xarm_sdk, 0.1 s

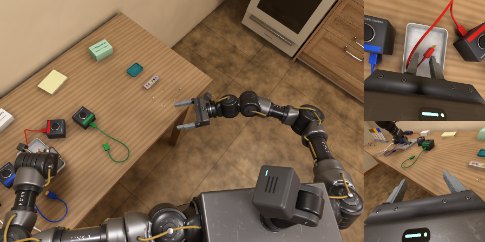R 513 143 97, 0 94 -34, 100 0 0, 92. L 387 678 24, 38 32 -86, 64 -77 0, 28. Camera -19 357 1172, 42 -19 -89, -12 -98 15
right.set_servo_cartesian([513.5, 143.3, 97.4, 179.5, -70.0, 90.3])
right.set_gripper_position(708)
left.set_servo_cartesian([387.0, 678.3, 24.0, 180.0, -30.1, 40.0])
left.set_gripper_position(218)

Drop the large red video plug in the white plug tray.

right.set_servo_cartesian([513.4, 143.2, 97.4, 179.5, -70.0, 90.3])
left.set_servo_cartesian([386.7, 678.4, 23.9, 179.9, -30.2, 40.0])
